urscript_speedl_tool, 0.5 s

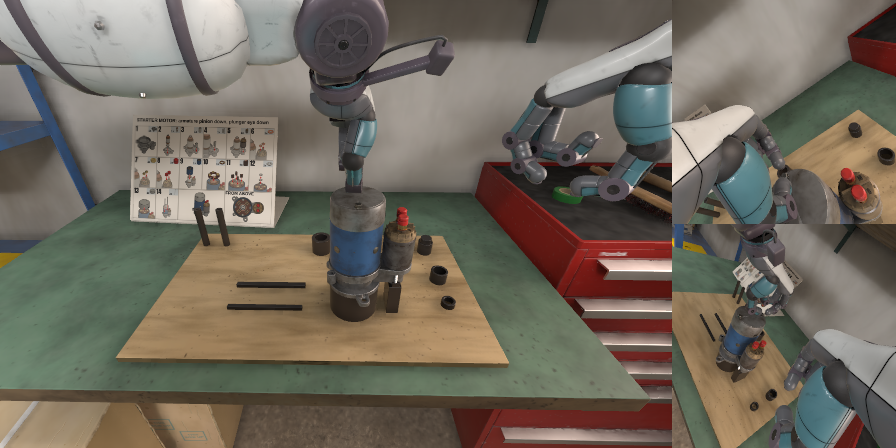R 249 138 307, 0 100 0, -52 0 86, 12, tips 24 36 134, 26 81 136, 9 54 93. L 29 195 442, 0 100 0, -5 0 -100, 4, tips 24 -40 133, 26 -76 136, 8 -54 92. Base. Camera 436, 0 52 86, 100 0 0

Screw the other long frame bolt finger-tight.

speedl(in_tool([0.000, 0.000, 0.000, 0.00, 0.00, 0.00]), a=5) # right
rq_move(229) # right
set_thumb([0.000, 0.000, 0.000]) # right
set_index([0.000, 0.000, 0.000]) # right
set_middle([0.000, 0.000, 0.000]) # right
speedl(in_tool([0.001, 0.001, 0.000, 0.00, 0.00, 0.12]), a=5) # left
rq_move(255) # left
set_thumb([0.000, -0.010, 0.000]) # left
set_index([0.002, 0.009, 0.000]) # left
set_middle([0.000, 0.000, 0.000]) # left
set_base([0.000, 0.000, 0.000])
